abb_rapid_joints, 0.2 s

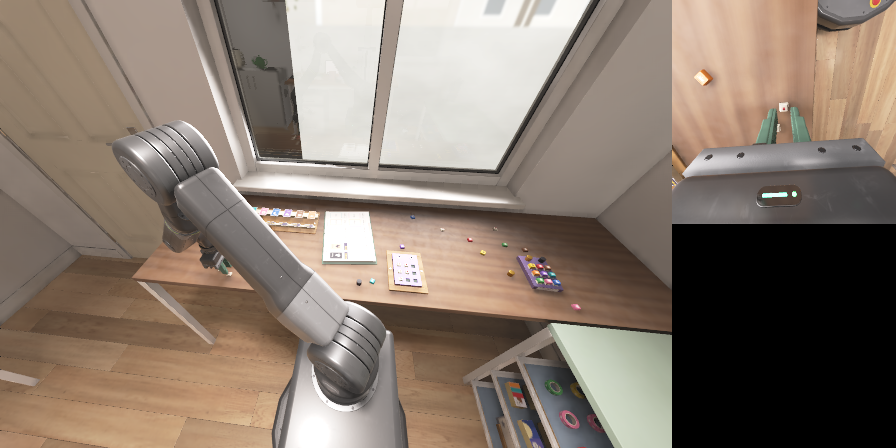R joints -65 54 82 0 44 155, 348 455 47, 0 0 -100, -100 0 0, 19. Torso joints 434. Base. Camera -88 10 739, 71 7 -70, 10 -100 0
MoveAbsJ [-64.6,54.3,81.8,-0.1,43.9,154.5], vmax, fine, tool0;
g_MoveTo 18.9;
Set_torso [433.8];
Set_base [0.0,0.0,0.0];

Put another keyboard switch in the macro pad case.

MoveAbsJ [-64.6,55.5,81.8,-0.1,42.8,154.2], vmax, fine, tool0;
Set_base [0.1,-0.1,0.0];
